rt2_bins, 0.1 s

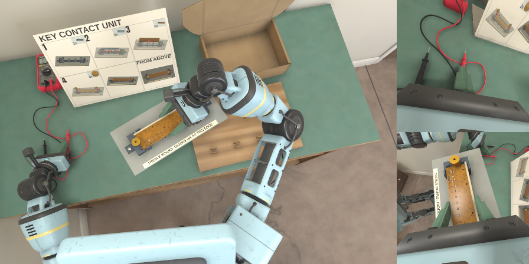R 422 -379 255, 26 60 -76, 93 -38 2, 53. L 742 -134 27, 39 -66 -64, -75 -64 20, 0. Base. Camera 230 -237 1049, 13 -21 -97, -82 -57 1

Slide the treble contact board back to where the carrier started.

0 128 128 128 128 128 128 156 128 128 129 128 128 128 255 128 128 128
